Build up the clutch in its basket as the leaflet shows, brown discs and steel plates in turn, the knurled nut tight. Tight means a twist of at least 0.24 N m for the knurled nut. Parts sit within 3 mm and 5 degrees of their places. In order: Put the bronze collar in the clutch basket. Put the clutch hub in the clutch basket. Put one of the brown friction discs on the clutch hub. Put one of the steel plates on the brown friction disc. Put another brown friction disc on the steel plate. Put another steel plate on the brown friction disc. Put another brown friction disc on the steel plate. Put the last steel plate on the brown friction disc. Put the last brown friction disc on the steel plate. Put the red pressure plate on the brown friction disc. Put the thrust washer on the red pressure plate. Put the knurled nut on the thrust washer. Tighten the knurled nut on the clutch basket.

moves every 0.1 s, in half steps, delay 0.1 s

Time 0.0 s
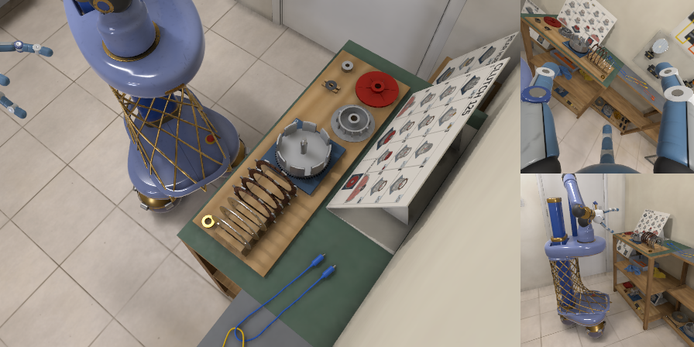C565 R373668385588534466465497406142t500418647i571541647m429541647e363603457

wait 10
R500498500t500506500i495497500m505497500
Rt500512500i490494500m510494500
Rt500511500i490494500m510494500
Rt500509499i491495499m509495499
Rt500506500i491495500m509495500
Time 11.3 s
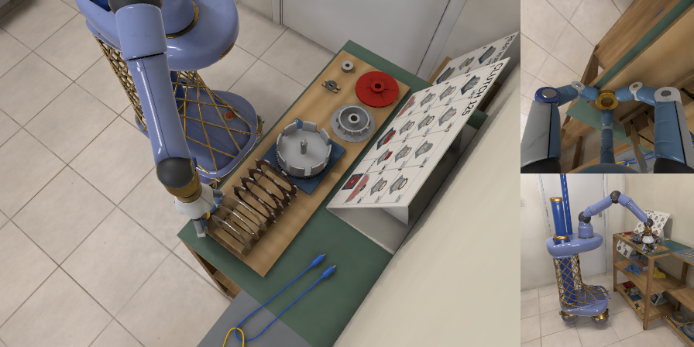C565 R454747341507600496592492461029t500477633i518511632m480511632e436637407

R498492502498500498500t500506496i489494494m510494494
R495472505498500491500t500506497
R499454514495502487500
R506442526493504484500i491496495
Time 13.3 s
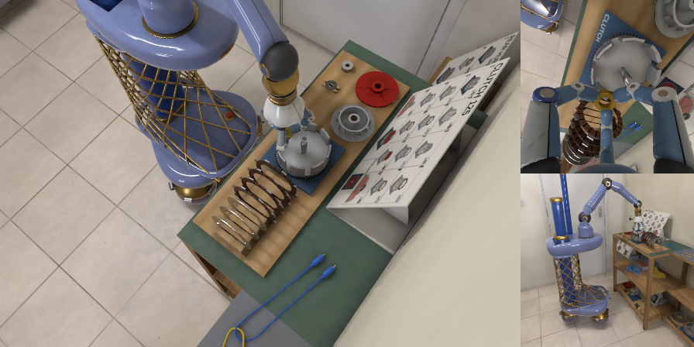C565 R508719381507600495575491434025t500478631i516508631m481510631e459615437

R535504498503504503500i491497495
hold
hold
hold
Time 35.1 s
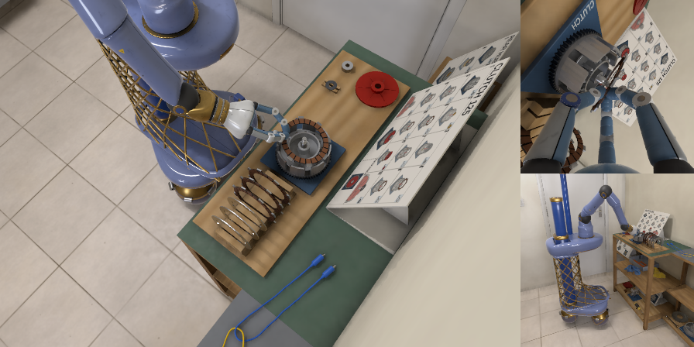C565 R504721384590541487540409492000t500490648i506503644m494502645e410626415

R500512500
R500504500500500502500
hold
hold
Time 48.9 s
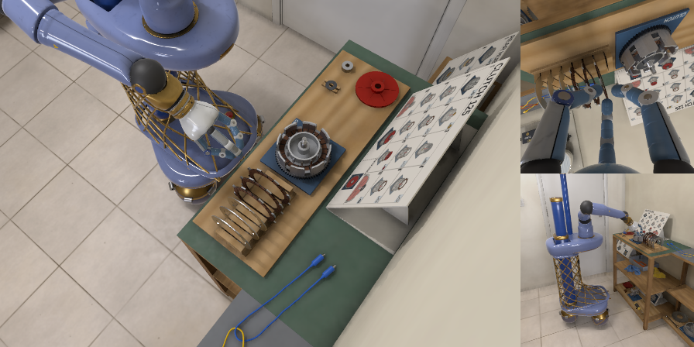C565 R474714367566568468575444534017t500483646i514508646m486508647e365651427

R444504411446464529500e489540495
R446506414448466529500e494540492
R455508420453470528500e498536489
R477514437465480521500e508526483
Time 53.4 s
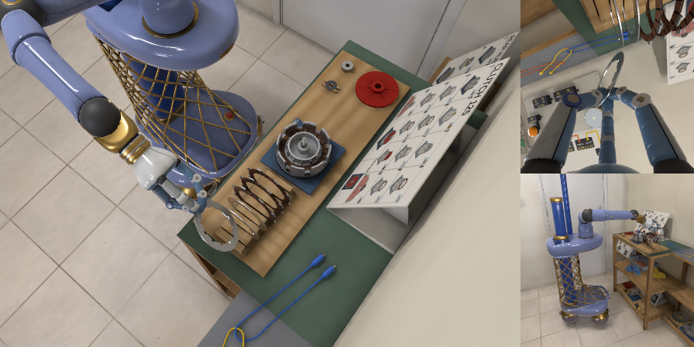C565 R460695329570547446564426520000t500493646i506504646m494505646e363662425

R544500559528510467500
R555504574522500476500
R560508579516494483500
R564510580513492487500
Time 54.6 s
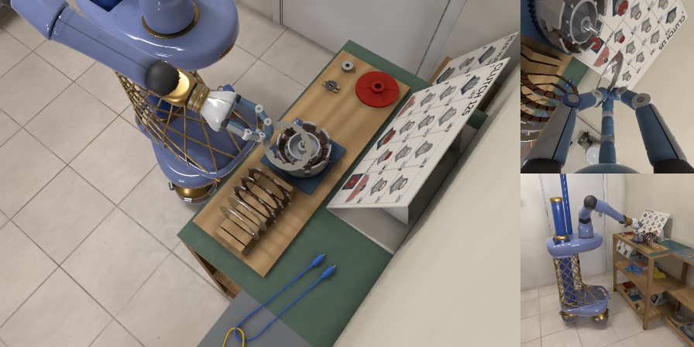C565 R495702375588535467533406489000t500493646i506504646m494505646e375641423

R537548543500490500500
R525546526500494500500
R512540511
R502524502500498502500
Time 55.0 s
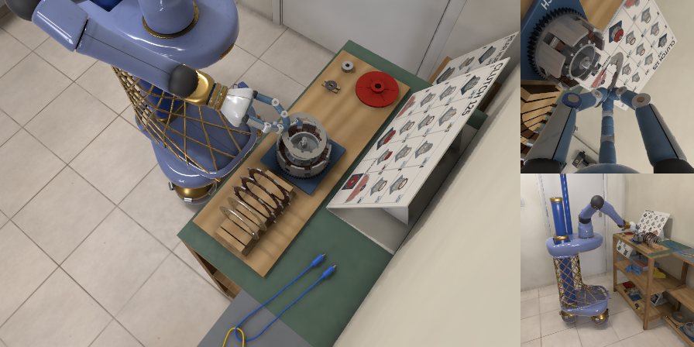C565 R504713384590535474533406490000t500493646i506504646m494505646e383643415

hold
R500500500500500500500
hold
hold
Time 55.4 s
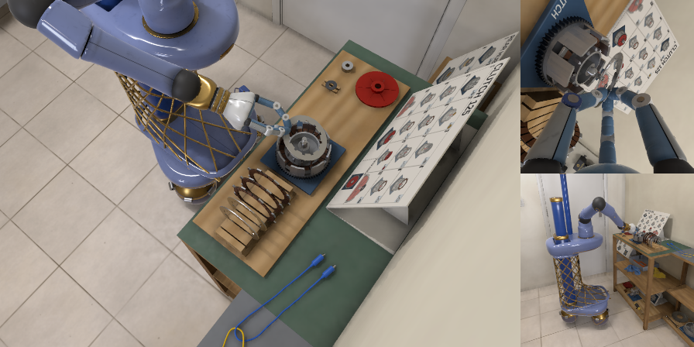C565 R504716384590535475534406491000t500493646i506504646m494504646e384645414

hold
hold
R500510500499500496500
R500522500496500491500
R500526500497500493500
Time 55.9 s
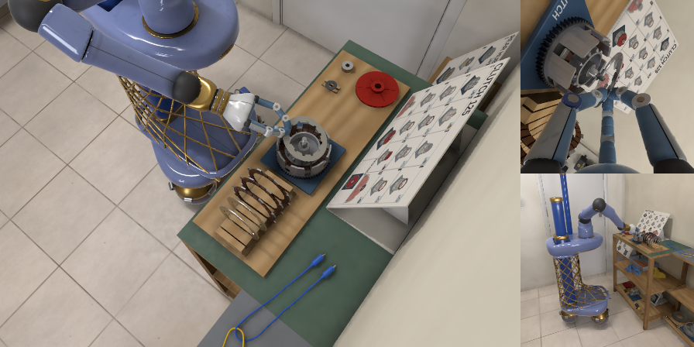C565 R504718384591532474531405492000t500493646i506504646m494504646e383649412

R500524502
R500522502
R500520500
R500512500
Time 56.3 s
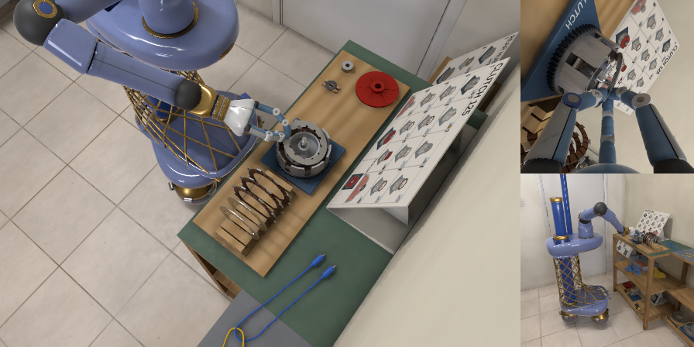C565 R504723384592531474530405492000t500493646i506504646m494504646e383653411

hold
hold
hold
R502498498504500511500t500511494i499499499m501499499
R505498497507500524500t500499500i499500500m501500500
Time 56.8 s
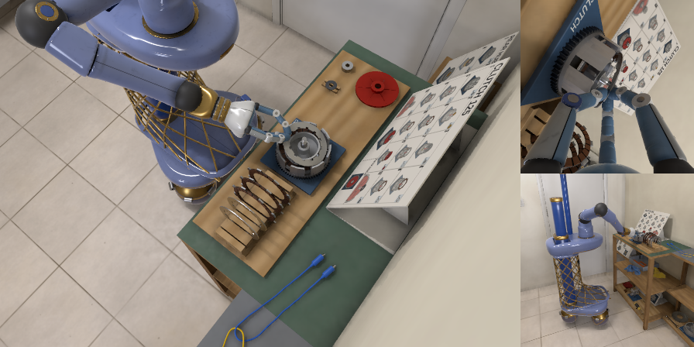C565 R504724384592531474530405492000t500493646i506504646m494504646e383654410

R507498497510500529500i501500500m499500500
R505496497509500531500t500498500i501499499m499499499
R500492498507500530500t500498499i502500499m498500499
R495492503508500528500t500498500i502501500m497500500
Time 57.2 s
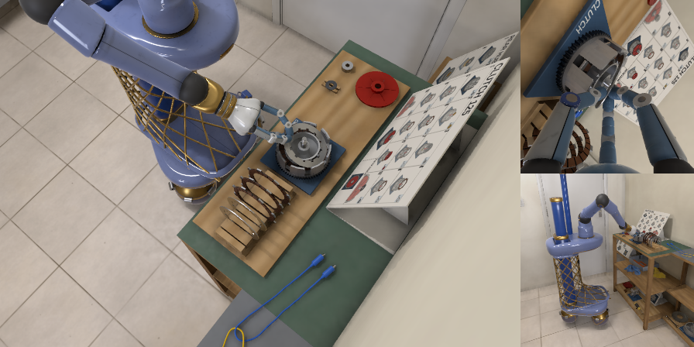C565 R505724384583550477548413486004t500490647i507506646m493506647e394638412

R487494505507500522500t500493499i506503500m492503500
R478494505507502516500t500492500i506503501
R468488505507506506500t500493500
R461480501513514499500t500498501m498501501
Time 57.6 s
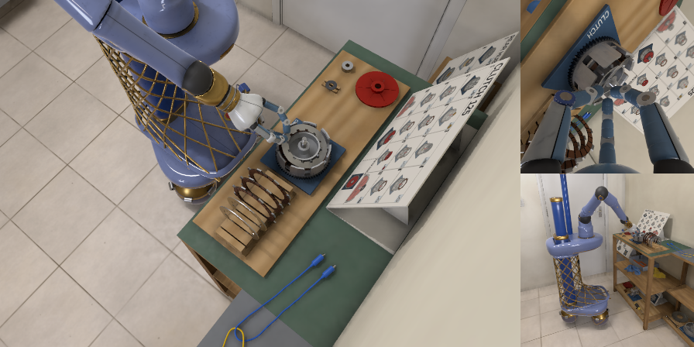C565 R502723385573565480562424482015t500484646i512508646m487508646e399628418

R461480493522528493500t500501500i502500500
R464484486531540489500
R465484484534544487500
R463482483534544485500
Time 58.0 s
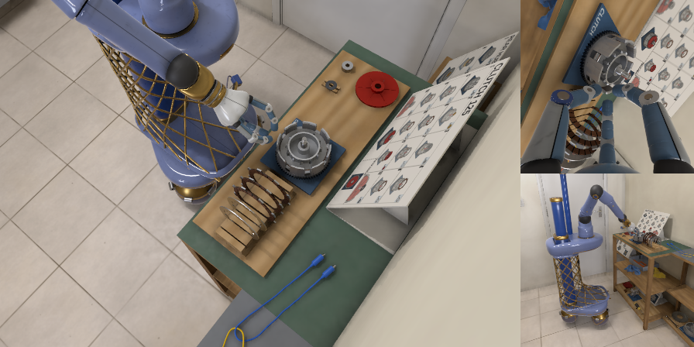C565 R493720384572565476552426457020t500482647i515509646m485509647e392625423

R463484481535544483500
R466484480533544483500
R470486481533544483500
R473488482531542482500
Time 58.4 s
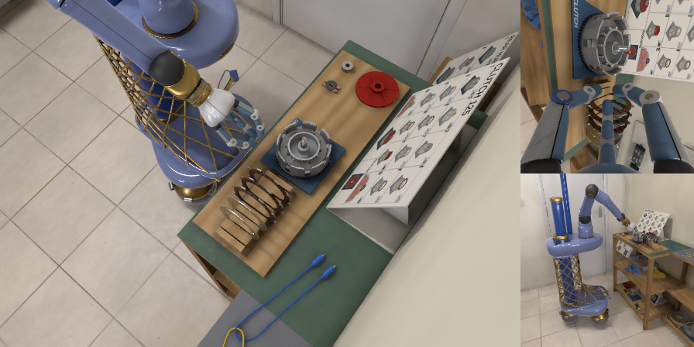C565 R484715379569564467519440423020t500482646i515509646m485509647e385623430

R480492479528538484500
R490498479526534485500
R499502479522530486500
R501502480520530486500
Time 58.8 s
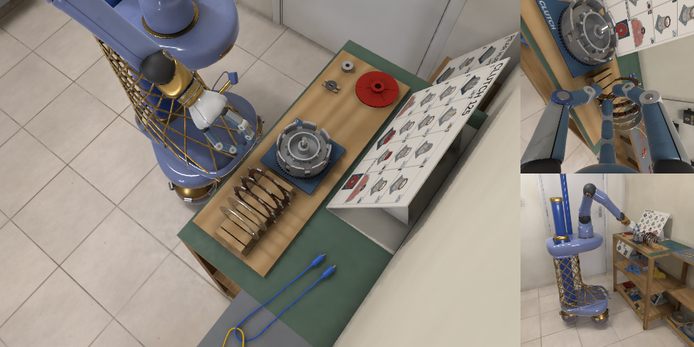C565 R480714374567564462489458410020t500482646i515509646m485509647e385623431

R501500478522530486500
R501500478522528486500
R501502480520528486500
R501502480520530484500
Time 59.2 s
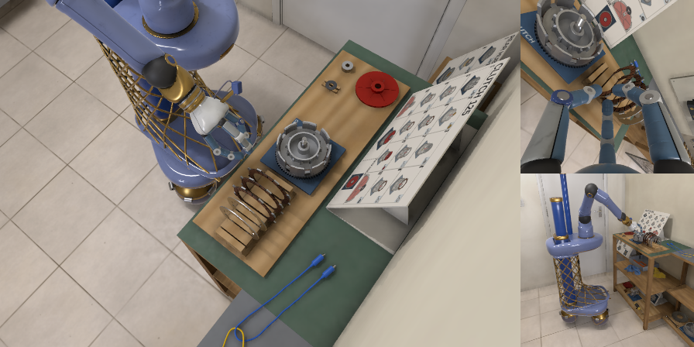C565 R481715369565563458465475410019t500482646i515509646m485509647e387623429

R502502480520530484500
R502502480518528486500
R500502482515524487500
R499500485513520489500
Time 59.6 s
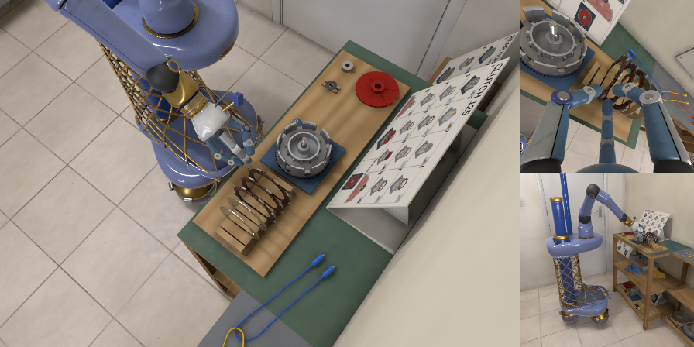C565 R481715364562562453444494418019t500482646i515509646m485509647e388625426

R500500492508512494500
hold
hold
hold
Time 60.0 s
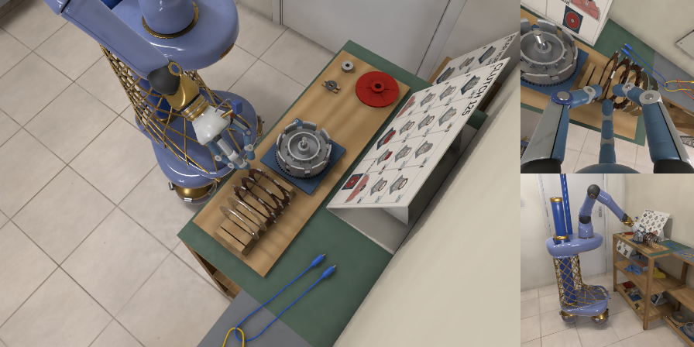C565 R481715363561562451438500422019t500482646i515509646m485509647e388625426

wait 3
R512510492498498500500
R522522484
R522524483
R518518486
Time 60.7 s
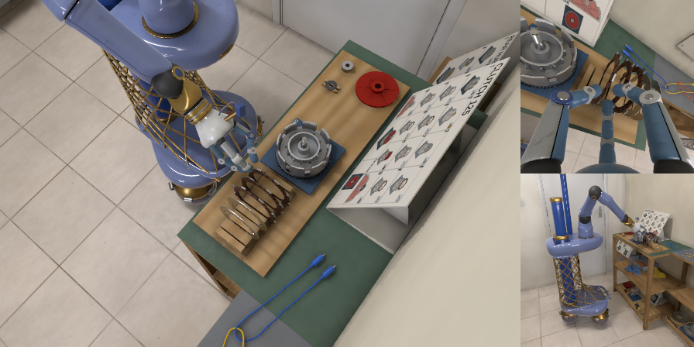C565 R483718361562562451439500421019t500482646i515509646m485509647e390628423

R510510494
hold
hold
R500500500
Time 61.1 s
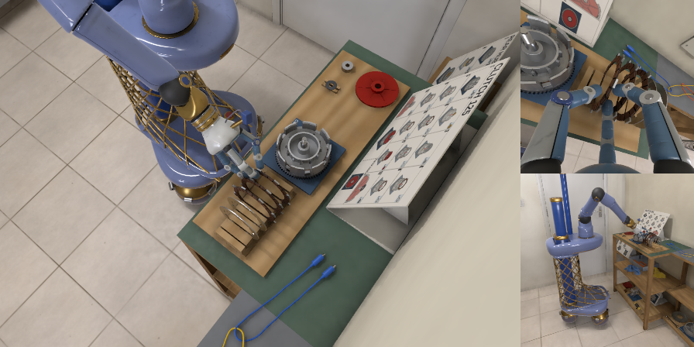C565 R486720359562562451438500421019t500482646i515509646m485509647e392630419

hold
Rt500517496i489493498m511493497
hold
hold
Rt500514495i490493496m509493497
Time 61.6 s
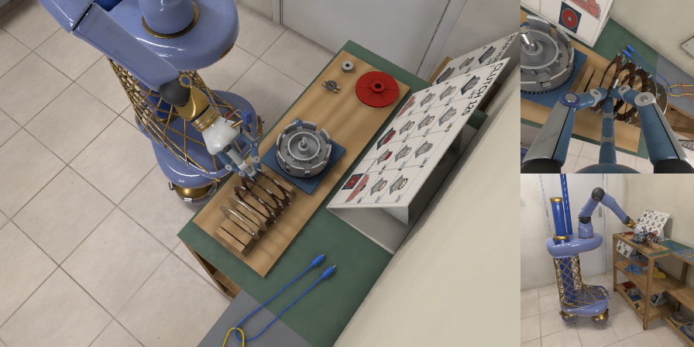C565 R486720359562561451438500421004t500492646i509507647m492507646e392630419

Rt500519490i487489493m511489494
Rt500522488i486486490m511486493
Ri486482488m512482490
R500500498500500502500t500520488i487480487m512480487
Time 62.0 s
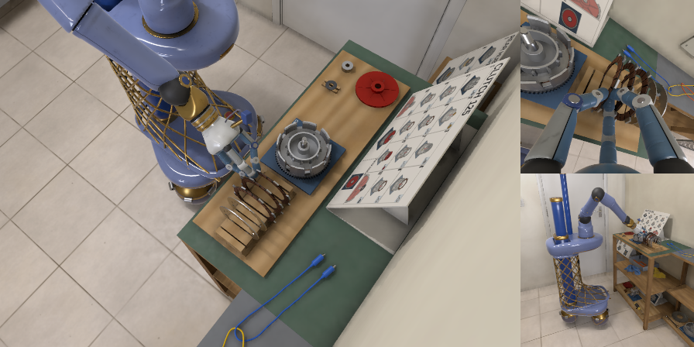C565 R486720359562561451438500421001t500494646i506507647m494507647e392630419

Ri489478487m511478487
hold
hold
R500476500
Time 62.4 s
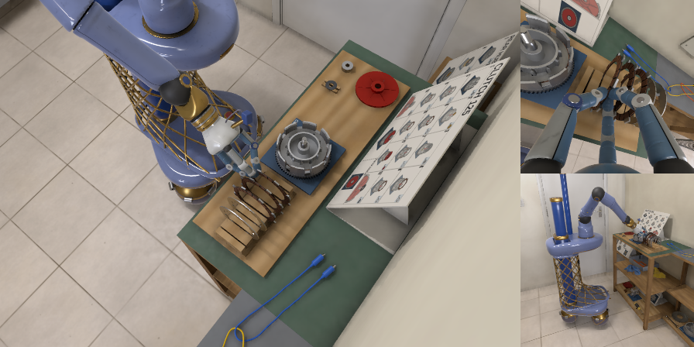C565 R486720359561562451438499421000t500492647i506505647m494505647e392629420

R500450500
R501438504493492503500
R503442507487482505500
R506466512479472510500
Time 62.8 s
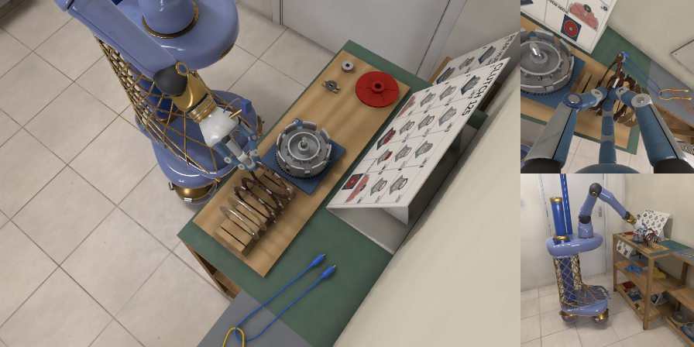C565 R486710360563561452442495419000t500492647i506505647m493505647e393623425

R507490516471462512500
R508500518465458510500
R508500518463458510500
R508500518462458512500
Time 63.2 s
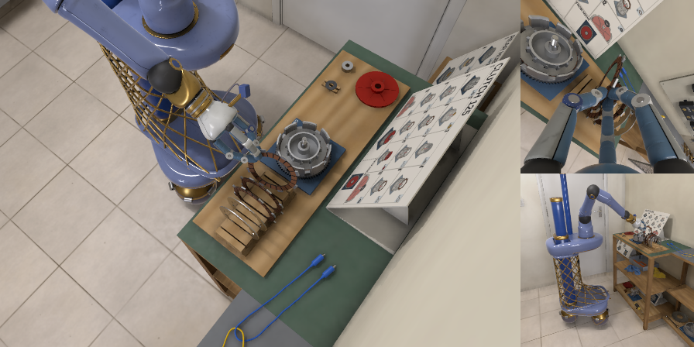C565 R488707363571556457468471410000t500492647i506505647m493505647e387625427

R508502518461460510500
R508502518461462508500
R510500519459462507500
R512504519459464507500
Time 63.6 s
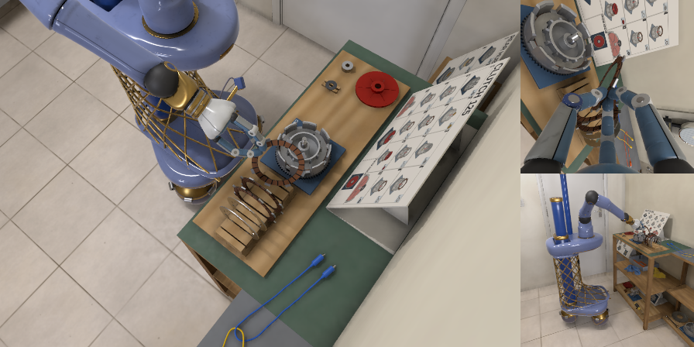C565 R490707368579550464499442418000t500492647i506505647m493505647e379634424

R514504522462466506500
R517506524464468504500
R519508527466468505500
R522510528469468503500
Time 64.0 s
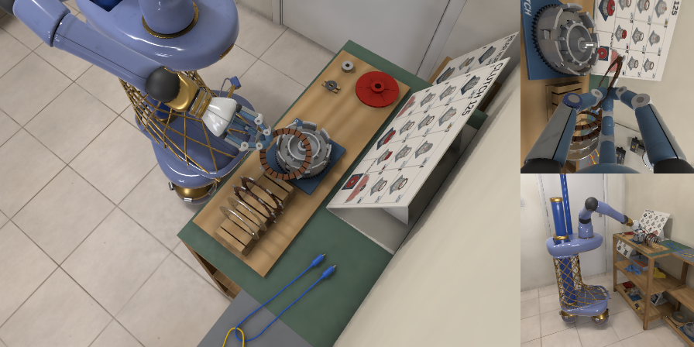C565 R494708374586543472523420445000t500492647i506505647m493505647e373647421

R522510528469470501500
R522510528467472501500
R522510528465472500500
R523518526467474499500
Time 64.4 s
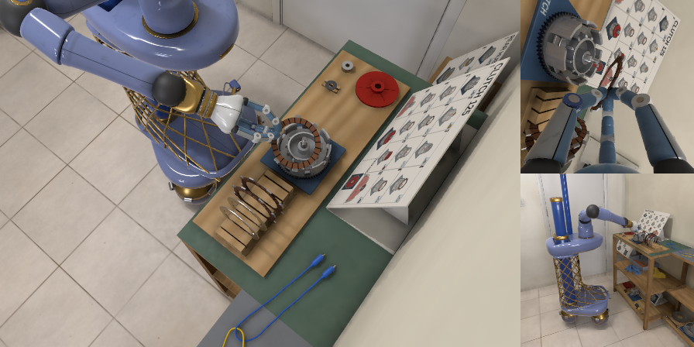C565 R499710380591538482533409473000t500492647i506505647m493505647e370659418

R521526523470476497500
R515534516480484498500
R508536508
R503524505
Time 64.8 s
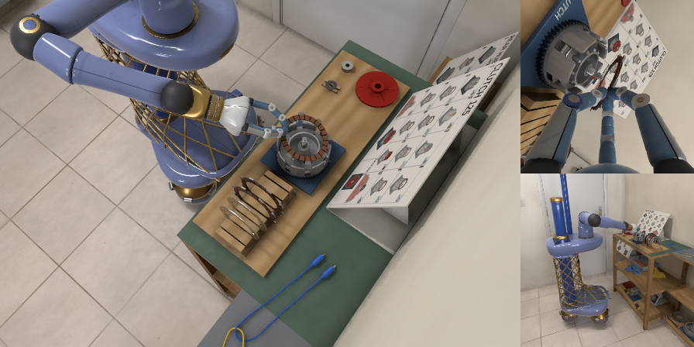C565 R503716384593534487533406492000t500492647i506505647m493505647e369671416

R500506500500500500500
hold
R500500500
hold
hold
